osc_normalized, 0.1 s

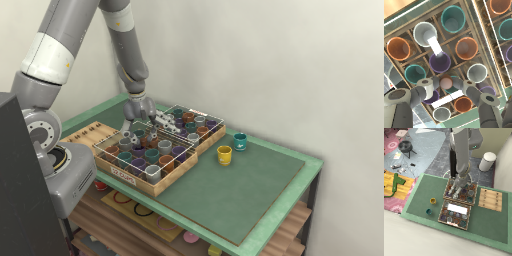R 487 -95 131, 7 2 -100, 57 -82 3, 23, tips 0 -28 174, 30 126 156, 0 18 177, -30 126 156. Base. Camera -530 -535 835, 83 21 -52, 22 -98 -5

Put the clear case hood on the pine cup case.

[-0.001, -0.003, -0.020, -0.005, -0.002, 0.007, 0.90, 0.000, 0.000, 0.000, 0.000, 0.000, 0.000, 0.000, 0.000, 0.000, 0.000, 0.000, 0.000, 0.000, 0.000, 0.000]
